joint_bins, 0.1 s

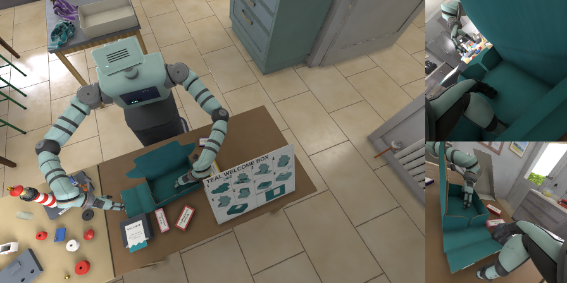R joints 82 65 -53 75 135 -78 7, 622 -215 895, -24 22 -94, 71 71 -1, 63, tips 13 1 104, 18 77 105, 3 77 105. L joints 78 45 -53 72 127 -81 -21, 596 94 795, -13 -5 -99, -17 99 -3, 75, tips 12 4 105, 18 -83 106, 3 -82 105. Torso joints 135. Base. Camera 957 177 1878, -44 10 -89, 29 95 -4

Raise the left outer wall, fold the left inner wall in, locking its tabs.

124 132 126 130 121 136 135 200 128 128 128 128 128 128 128 128 128 128 128 128 128 128 128 128 252 128 128 128 128 128 128 128 128 128 128 128 128 128
